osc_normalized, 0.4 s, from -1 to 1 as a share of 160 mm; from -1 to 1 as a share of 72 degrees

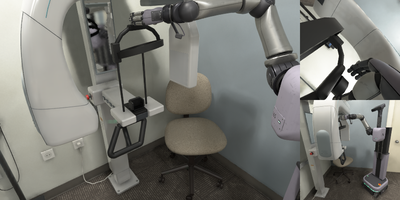R 620 -203 1414, 71 -70 -9, 71 71 0, 57, tips 13 5 105, 18 73 105, 3 75 106, -10 74 102. Camera 405 608 1483, 21 -87 -46, -98 -21 -5

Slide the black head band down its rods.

[0.064, -0.066, -0.012, 0.000, 0.000, 0.000, -0.25, 0.000, 0.018, 0.000, 0.000, -0.018, 0.001, 0.001, -0.017, -0.006, 0.000, 0.000, 0.000]
